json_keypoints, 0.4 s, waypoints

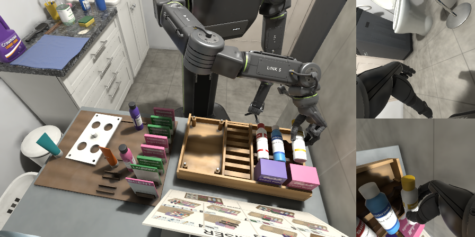R 586 91 892, 50 -51 -70, 39 85 -34, 27, tips 13 18 104, 21 59 105, 5 57 105, -8 35 47, -18 35 43. L 83 319 391, -47 -15 -87, 25 -97 3, 81, tips 13 10 103, 18 -89 104, 3 -90 105, -11 -90 102, -24 -88 86. Base. Camera 822 -338 1428, -62 12 -78, 24 97 -4
{"right": {"points": [526.0, 151.8, 976.6, 576.6, 70.7, 900.4, 595.3, 111.1, 884.5], "thumb": [12.8, 18.1, 104.3], "index": [20.6, 58.6, 105.3], "middle": [4.9, 57.5, 105.0], "ring": [-8.2, 35.4, 47.1], "little": [-18.4, 34.8, 42.8]}, "left": {"points": [139.7, 336.8, 495.5, 95.8, 270.4, 392.6, 71.0, 367.9, 389.4], "thumb": [12.6, 10.4, 103.3], "index": [17.7, -89.0, 104.3], "middle": [3.3, -89.5, 105.2], "ring": [-10.5, -90.1, 102.1], "little": [-23.7, -87.9, 85.7]}, "base": [0.0, 0.0, 0.000]}

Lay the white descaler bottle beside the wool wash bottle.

{"right": {"points": [518.9, 148.7, 956.1, 579.1, 77.5, 878.7, 592.9, 106.7, 869.9], "thumb": [14.9, 36.1, 100.2], "index": [18.0, 47.6, 102.2], "middle": [4.6, 49.8, 102.0], "ring": [-8.3, 35.4, 47.0], "little": [-17.8, 33.9, 43.5]}, "left": {"points": [138.7, 336.7, 496.1, 95.0, 270.3, 393.0, 70.2, 367.8, 390.0], "thumb": [12.6, 10.3, 103.3]}, "base": [0.1, 0.2, 0.001]}
